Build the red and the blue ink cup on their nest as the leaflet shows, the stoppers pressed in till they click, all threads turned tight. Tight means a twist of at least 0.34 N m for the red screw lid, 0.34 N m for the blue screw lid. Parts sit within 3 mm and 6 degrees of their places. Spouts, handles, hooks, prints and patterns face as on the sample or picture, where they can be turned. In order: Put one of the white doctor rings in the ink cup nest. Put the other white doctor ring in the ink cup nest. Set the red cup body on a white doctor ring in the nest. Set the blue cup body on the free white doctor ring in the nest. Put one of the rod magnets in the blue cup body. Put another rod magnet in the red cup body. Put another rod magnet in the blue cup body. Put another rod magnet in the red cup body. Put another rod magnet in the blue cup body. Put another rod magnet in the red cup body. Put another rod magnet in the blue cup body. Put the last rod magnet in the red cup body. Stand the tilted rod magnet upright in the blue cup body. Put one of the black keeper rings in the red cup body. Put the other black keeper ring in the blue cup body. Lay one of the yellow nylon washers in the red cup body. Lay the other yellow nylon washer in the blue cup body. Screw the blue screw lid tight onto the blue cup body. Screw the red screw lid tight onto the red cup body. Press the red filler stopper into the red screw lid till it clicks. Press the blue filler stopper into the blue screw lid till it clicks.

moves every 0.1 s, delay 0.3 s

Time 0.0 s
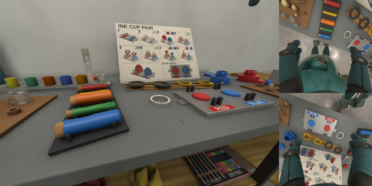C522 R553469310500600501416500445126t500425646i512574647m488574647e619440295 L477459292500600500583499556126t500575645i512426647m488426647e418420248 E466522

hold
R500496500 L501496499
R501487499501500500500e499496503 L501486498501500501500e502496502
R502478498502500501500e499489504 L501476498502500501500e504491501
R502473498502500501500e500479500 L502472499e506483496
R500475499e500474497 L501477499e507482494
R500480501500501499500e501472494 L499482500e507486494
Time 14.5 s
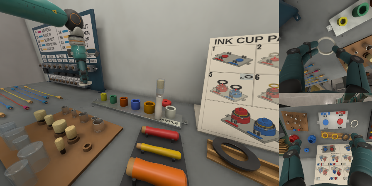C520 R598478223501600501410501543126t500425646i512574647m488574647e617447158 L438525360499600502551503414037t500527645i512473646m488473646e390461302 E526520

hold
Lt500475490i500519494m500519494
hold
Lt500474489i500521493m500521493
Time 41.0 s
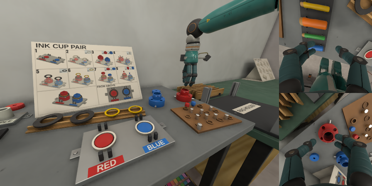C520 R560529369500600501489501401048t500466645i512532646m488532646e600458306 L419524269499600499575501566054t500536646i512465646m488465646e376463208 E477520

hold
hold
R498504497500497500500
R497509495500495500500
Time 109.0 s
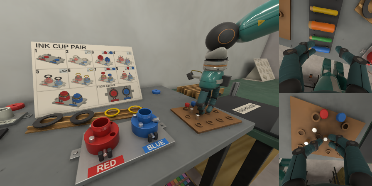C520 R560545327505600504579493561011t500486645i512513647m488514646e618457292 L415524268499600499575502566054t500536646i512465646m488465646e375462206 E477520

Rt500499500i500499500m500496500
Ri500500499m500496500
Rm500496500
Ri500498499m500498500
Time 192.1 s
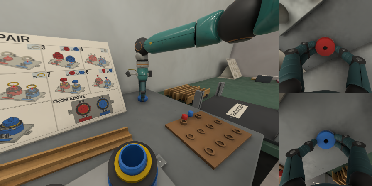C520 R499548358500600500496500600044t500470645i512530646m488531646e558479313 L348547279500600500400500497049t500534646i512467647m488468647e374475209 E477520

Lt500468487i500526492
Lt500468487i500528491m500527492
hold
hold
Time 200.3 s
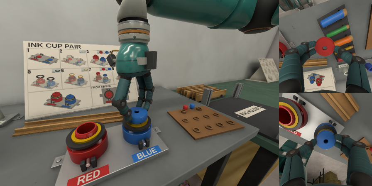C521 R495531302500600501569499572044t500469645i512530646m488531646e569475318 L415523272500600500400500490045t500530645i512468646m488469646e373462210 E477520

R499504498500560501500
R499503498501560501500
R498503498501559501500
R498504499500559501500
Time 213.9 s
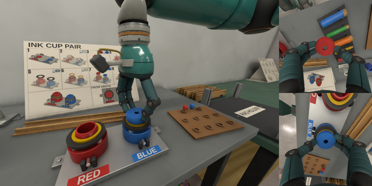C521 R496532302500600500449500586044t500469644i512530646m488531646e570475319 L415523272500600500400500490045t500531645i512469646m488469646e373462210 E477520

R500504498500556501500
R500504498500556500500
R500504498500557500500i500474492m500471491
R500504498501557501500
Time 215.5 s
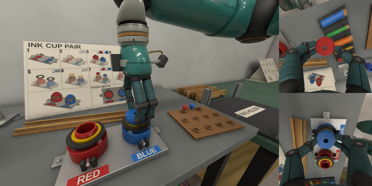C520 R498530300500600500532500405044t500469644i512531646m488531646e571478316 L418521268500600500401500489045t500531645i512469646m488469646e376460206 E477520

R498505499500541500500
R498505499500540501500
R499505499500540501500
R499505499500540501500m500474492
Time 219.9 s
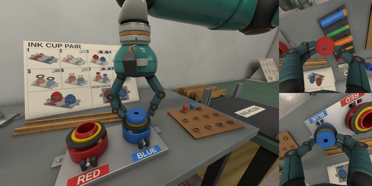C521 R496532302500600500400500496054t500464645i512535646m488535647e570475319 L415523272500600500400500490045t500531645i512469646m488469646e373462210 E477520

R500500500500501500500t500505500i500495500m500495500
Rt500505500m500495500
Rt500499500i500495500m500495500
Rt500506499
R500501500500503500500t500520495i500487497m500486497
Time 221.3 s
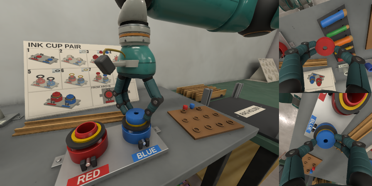C521 R496532302500600501426500567044t500469645i512530646m488530646e569476319 L415523272500600500400500490045t500531645i512469646m488469646e373462210 E477520

R500504498500541501500
R500504498500540501500
R500505498500539500500 Li500527492m500528490
R500500500500487500500 L500500500
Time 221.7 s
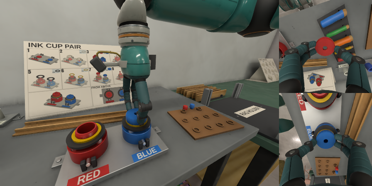C521 R496532302500600500477500597044t500469645i512530646m488531646e569477318 L415523272500600500400500490045t500531645i512469646m488469646e373462210 E477520

Rm500472491
hold
hold
hold
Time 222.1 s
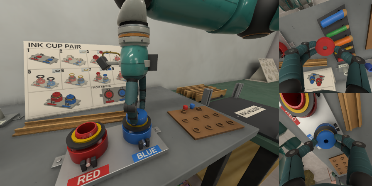C521 R496532302499600500490500599044t500470644i512530646m488531646e570477318 L415523272500600500400500490045t500531645i512469646m488470646e373462210 E477520

R500504500500511499500
R500507499500520499500
R500506499500514499500
hold
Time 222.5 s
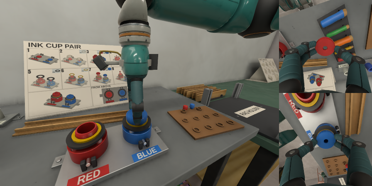C521 R496532302500600500495500600044t500470644i512530646m488531646e569477318 L415523272500600500400500490045t500531645i512469646m488470646e373462210 E477520

R500506499500502500500
hold
hold
R501506499499507499500
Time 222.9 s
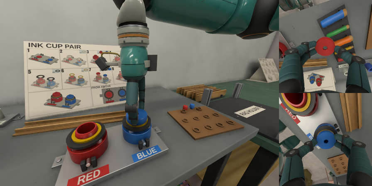C521 R495532302500600501506499600044t500470644i512530646m488531646e569477318 L415523272500600500400500490045t500531645i512469646m488470646e373462210 E477520

R501506499499511499500
R500506499500509500500
hold
hold
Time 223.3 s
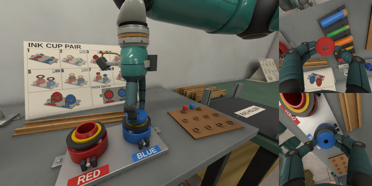C521 R495532302500600500513500599044t500470644i512530646m488531646e569477319 L415523272500600500400500490045t500531645i512469646m488470646e373462210 E477520

R500503500499500499500t500524492i500479494m500478494 L505500502
R500502500499499499500t500508498i500493499m500492499 L512500505
R500502500t500499500i500501500m500501500 L523500510
Rt500498500i500502500m500502500 L533499513500499500500
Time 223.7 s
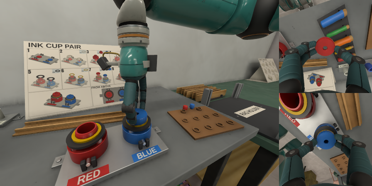C521 R495532302500600501515499599044t500470644i512530646m488532646e569478318 L415523272500600500400500490045t500531645i512469646m488470646e373462210 E477520

R500501500t500497500i500503500m500503500 L542500516
R501500500t500497500i500504500m500504500 L547500519500499500500
R503498502500500500500t500494500i500507500m500506500 L550500520500499500500
R507496505500499500500t500495501i500505500m500503500 L551500520
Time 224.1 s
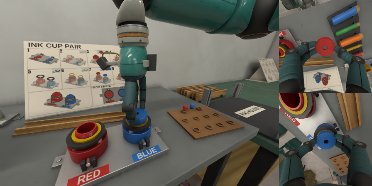C521 R495532302501600500514500599050t500467644i512533646m488534646e568477319 L430523278500600500401500489045t500531645i512469646m488470646e378465224 E477520

R516494511500497500500t500496501 L551501519500499500500e532501542
R522494516499495500500 L547501518
R516496512500496500500 L529500511
hold
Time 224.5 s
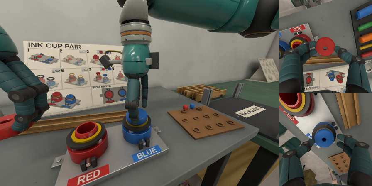C521 R499531305501600500512500599061t500461645i512538646m488538646e573476318 L452523286500600500401500488045t500531645i512469646m488470646e390467244 E477520

R499500499500500500500 L499500500
L499500499501500499500
hold
hold
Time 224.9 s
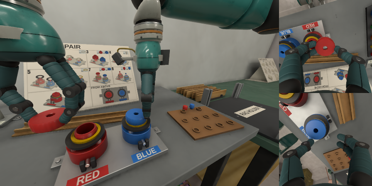C520 R505527305501600500507500600061t500460645i512538646m488538646e579473315 L462521286500600500401499487045t500531645i512469646m488470646e399464246 E477520

R519500514500495500500t500504500i500496500m500496500 L515501507
R537499527500490500500t500512500i500488500m500488500 L528501512500499500500
R546499532499489500500t500512500m500488500 L528500511
R546500532499489500500t500512500i500488500m500488500 L518499507
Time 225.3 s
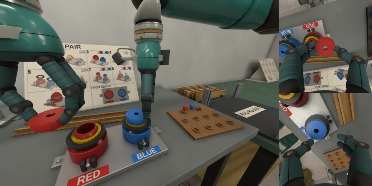C520 R508527307501600500505500600060t500461645i512538646m488538646e583472314 L464521287500600500401500487045t500531645i512469646m488470646e400465247 E477520

R543499532500489500500t500511500i500488500m500488500 L507500502
R542500531500489500500t500508498i500494499m500494499 L501501500
R540503529500490500500t500502500i500498500m500498500
R537507526500491500500t500504499i500497499m500497499
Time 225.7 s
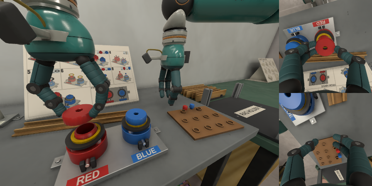C520 R527527322500600500488500599031t500476646i512524647m488524647e601468307 L473521290500600500401500486045t500531645i512469646m488470646e407465253 E477520

R527512519500493500500t500515495i500488497m500488497
R517515512500495499500t500502500i500498500m500498500
R508514506t500511496i500491497m500490497
R502511502t500493503i500504502m500504502
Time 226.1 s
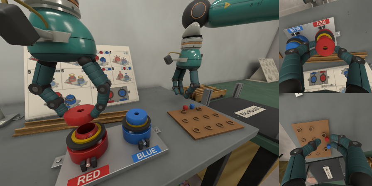C521 R541533336500600500476500597018t500483644i512518645m488518645e608469303 L470523293500600500401500487045t500531645i512469646m488470646e404467257 E477520

R500507500
hold
R500500500
hold
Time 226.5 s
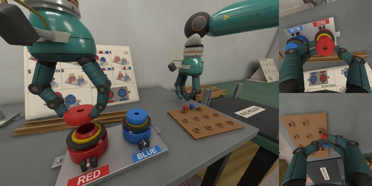C521 R543537337501600500474500596014t500484644i512516646m488516646e609470303 L470523293500600500401500487045t500531645i512469646m488470646e405467257 E477520

hold
L501505501499500500500
L502510501
L502514501
L501515500
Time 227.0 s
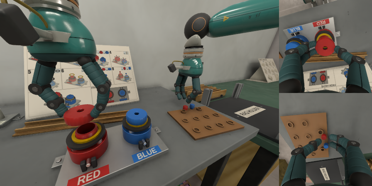C521 R543537337501600500474500597020t500481645i512518647m488518647e609470303 L470524294500600500401500487045t500531645i512469646m488470646e405468257 E477520

L501512500
L501507500
L500503500
L500501500
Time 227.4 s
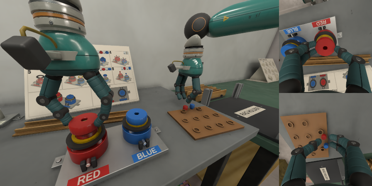C521 R543537337501600500474500597020t500481645i512518647m488518647e609470303 L471530294500600499401500487045t500531645i512469646m488470646e405471257 E477520

hold
hold
L500502499500523500500
L500504499500546500500
L499504499500554500500
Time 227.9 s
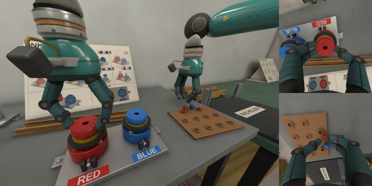C521 R543537337501600500474500597020t500481645i512518647m488518647e609470303 L471531294500600500401500487045t500531645i512470646m488470646e405472257 E477520

L499504500499555500500
L499504500499555500500
L499503501500556500500
L499503501500556500500t500467488i500526493m500526492
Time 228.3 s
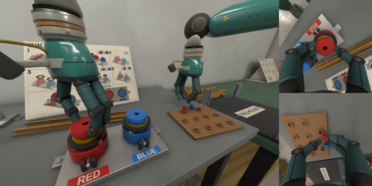C521 R543538337501600500474500597020t500481645i512518647m488518647e609471303 L471531294500600500418500558045t500532645i512469646m488470645e405472257 E477520

L499504501500555500500
L500504500500555500500
L500503501500555500500
L500503501500555500500
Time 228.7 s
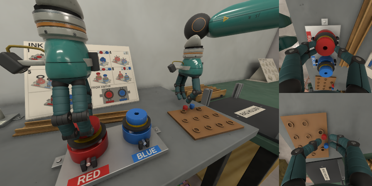C521 R543538337501600500474500597020t500481645i512518647m488518647e609471303 L471531294500600500488500599045t500531645i512469646m488470646e405472257 E477520

L500504501500555500500e501497501
L500504501500555500500
L501503501500556500500
L501503501500555500500
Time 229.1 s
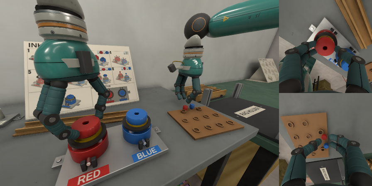C521 R543538337501600500474500597020t500481645i512518647m488518647e609471303 L471531294500600500564500576045t500531645i512469646m488470646e406471258 E477520

L501504501500555500500
L501503501500556500500
L501503501500555499500
L502504500500555499500
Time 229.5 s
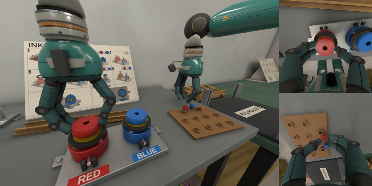C521 R543537337501600500474500597020t500481645i512518647m488518647e609470303 L472531294500600500600500504045t500531645i512469646m488470646e406471258 E477520

L502503500500555500500
L502503500499556500500
L502504500499556499500
L502503499499555499500
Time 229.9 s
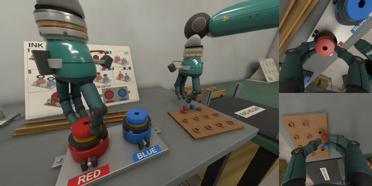C521 R543537337501600500474500597020t500481645i512518647m488518647e609470303 L472531294500600500571501429045t500531645i512469646m488470646e406471258 E477520

L502503499500556499500
L502504499499556500500
L501503499499555500500
L501503499499556499500
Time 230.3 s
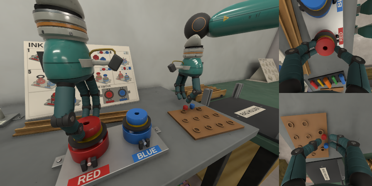C521 R543537337501600500474500597020t500481645i512518647m488518647e609470303 L471531294500600500506500400045t500531645i512469646m488470646e406471258 E477520

L501504499499552499500
L501503499499532500500
L501503499499512500500
hold
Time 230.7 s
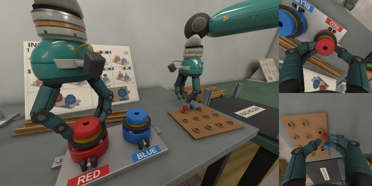C521 R543537337501600500474500597020t500481645i512518647m488518647e609470303 L471531294500600500424500435045t500531645i512469646m488470646e405471257 E477520

hold
L501502499500499500500t500475492i500520495m500520494
L500500500500498500500t500491498i500507499m500507499
Lt500501500i500499500m500499500
L500500500500495500500t500502500i500498500m500498500
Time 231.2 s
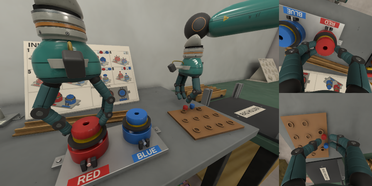C521 R543537337501600500474500597020t500481645i512518647m488518647e609470303 L471531294500600500418500443045t500531645i512469646m488470646e405471257 E477520

L501500499500475501500t500503500i500497500m500497500e502496501
L502500499500455501500t500503500i500497500m500497500
L502500500500445500500i500497500m500497500
L501500500500441500500m500498500
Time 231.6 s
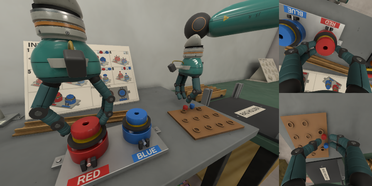C521 R543537337501600500474500597020t500481645i512518647m488518647e609470303 L471531294500600500423501436050t500534645i512467646m488468646e405470257 E477520

L500500500500441500500
L500500501500441500500
L500500501500441500500m500499501
L501500501500441500500
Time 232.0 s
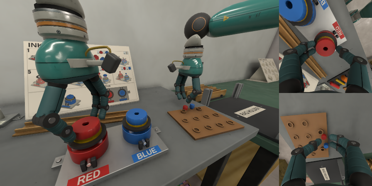C521 R543537337501600500474500597020t500481645i512518647m488518647e609470303 L472531293500600500496500400055t500537645i512465646m488465646e406470258 E477520

L501501501500441500500e500497501
L500501501500441500500
L499500501500441501500
L499499501500441501500
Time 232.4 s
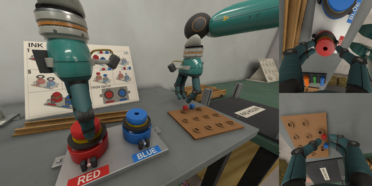C521 R543537337501600500474500597020t500481645i512518647m488518647e609470303 L472531294500600500575500434056t500537645i512464646m488464647e406470258 E477520

L499500500501441500500
L499501500501441500500
L499500500500441500500
L499500500500441500500
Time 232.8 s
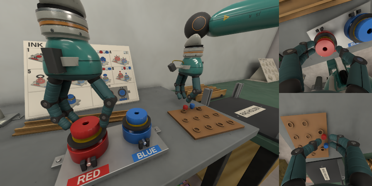C521 R543537337501600500474500597020t500481645i512518647m488518647e609470303 L472531294500600500599500517056t500537645i512464646m488464647e406469258 E477520

L499500500500440500500
L499500499500441500500
L499500499500441501500
L499501499500441501500
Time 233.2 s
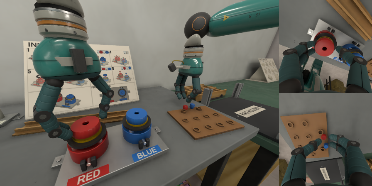C521 R543537337501600500474500597020t500481645i512518647m488518647e609470303 L471531294500600500548500587056t500537645i512464646m488464647e405470258 E477520

L500500499500441500500
L500500499500441500500
L500500499500441500500e500497500
L501500500500441500500
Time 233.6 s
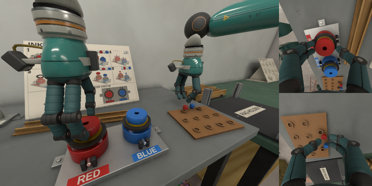C521 R543537337501600500474500597020t500481645i512518647m488518647e609470303 L471531294500600500462500593056t500537645i512464646m488464647e405470257 E477520

L501500500500441500500
L500500499500445500500
L500500499500465500500
hold
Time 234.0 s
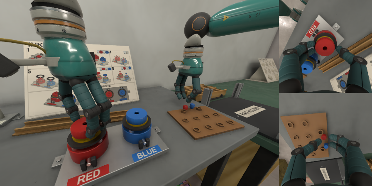C521 R543537337501600500474500597020t500481645i512518647m488518647e609470303 L471531294500600500404500529056t500537645i512464646m488464647e405470258 E477520

hold
hold
Lt500495500i500505500m500505500
L500500500500501500500
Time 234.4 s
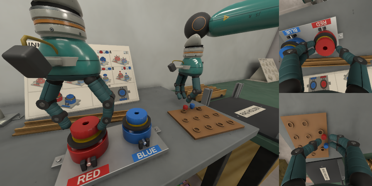C521 R543537337501600500474500597020t500481645i512518647m488518647e609470303 L471531293500600500401500487056t500537645i512464646m488464647e405470257 E477520

Lt500495500i500505500m500505500
Lt500500499i500505500m500501500
Lt500488497i500509498m500509498
L500501500500504500500t500475492i500518495m500519495
L499503500500524500500t500465487i500525492m500526492
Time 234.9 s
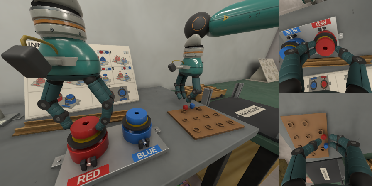C521 R543537337501600500474500597020t500481645i512518647m488518647e609470303 L471531293500600500401500488050t500534646i512468647m488467647e405470257 E477520

L499505501500546500500
L500505501500557500500i500525493m500526492
L500505501500559500500
L500505501499560500500
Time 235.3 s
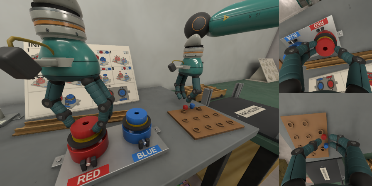C521 R543537337501600500474500597020t500481645i512518647m488518647e609470303 L471531293500600500403500523045t500531645i512470646m488469646e405470257 E477520

L500504501499560500500
L501504501500560500500
L501505501500560500500e502498501
L501504501500560500500
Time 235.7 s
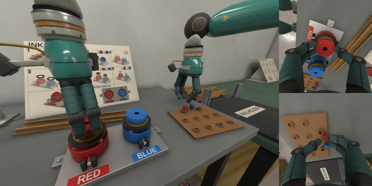C521 R543537337501600500474500597020t500481645i512518647m488518647e609470303 L471531294500600500456500590045t500531644i512470646m488469646e405470258 E477520

L502504500500560500500
L502505500500559500500
L502504500499560500500
L502504499499560500500
